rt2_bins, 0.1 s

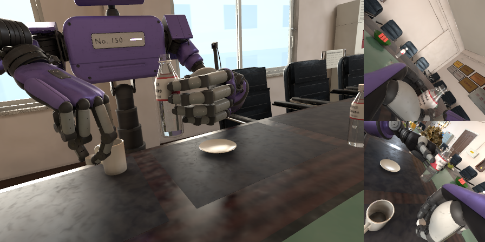R 792 -217 127, 0 0 -100, 63 78 0, 20, tips 26 56 217, 41 101 219, 11 105 219, -18 75 99, -39 73 89. L 854 -4 269, 5 -100 -1, -100 -5 0, 53, tips 27 -42 217, 36 -121 219, 6 -121 219, -22 -121 213, -48 -120 191. Camera 1379 -196 334, -89 36 -26, 40 91 -9

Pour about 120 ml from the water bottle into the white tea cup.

0 132 119 129 127 129 135 247 128 128 128 128 128 128 128 128 128 128 128 128 128 128 128 117 124 128 128 128 136 197 128 128 128 128 128 128 128 128 128 128 128 128 128 128 128
